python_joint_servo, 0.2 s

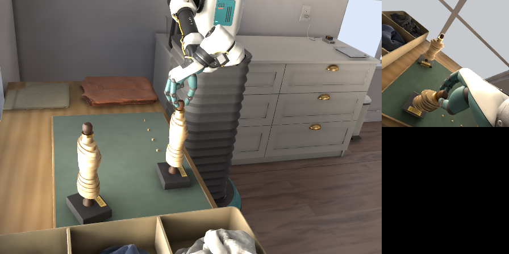R joints 57 0 61 -40 -112 74, 590 -335 305, 1 0 -100, -2 -100 0, 17, tips 14 28 124, 24 59 125, 7 61 125, -10 43 56, -22 42 51. Torso joints 382. Base. Camera 1643 -699 822, -82 32 -47, 30 95 11
arm.servo_j([1.003, -0.003, 1.060, -0.707, -1.947, 1.300])
arm.gripper.move(0.017)
arm.move_thumb(0.014, 0.028, 0.124)
arm.move_index(0.024, 0.059, 0.125)
arm.move_middle(0.007, 0.061, 0.125)
arm.move_ring(-0.010, 0.043, 0.056)
arm.move_little(-0.022, 0.042, 0.051)
torso.move(0.382)
base.move(0.000, 0.000, 0.000)

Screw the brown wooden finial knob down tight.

arm.servo_j([0.996, -0.003, 1.076, -0.705, -1.945, 1.260])
arm.gripper.move(0.003)
arm.move_thumb(0.015, 0.037, 0.122)
arm.move_index(0.023, 0.055, 0.124)
arm.move_middle(0.006, 0.056, 0.123)
arm.move_ring(-0.010, 0.042, 0.056)
arm.move_little(-0.021, 0.042, 0.051)
